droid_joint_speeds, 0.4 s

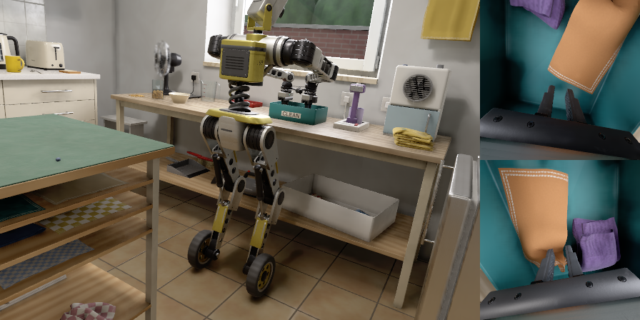R joints 75 7 -87 48 78 -81 -49, 564 -65 819, 0 0 -100, 100 2 0, 22. L joints 76 9 -90 47 81 -79 -50, 571 87 815, 0 0 -100, -100 -1 0, 22. Torso joints 398. Base. Camera -1403 -869 1121, 81 51 -28, 55 -83 8

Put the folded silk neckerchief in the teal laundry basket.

[0.02, -0.01, 0.01, -0.02, 0.01, -0.03, -0.01, 0.80, 0.01, -0.03, 0.01, -0.07, 0.01, -0.01, -0.05, 0.80, 0.000, 0.000, 0.000, 0.000]
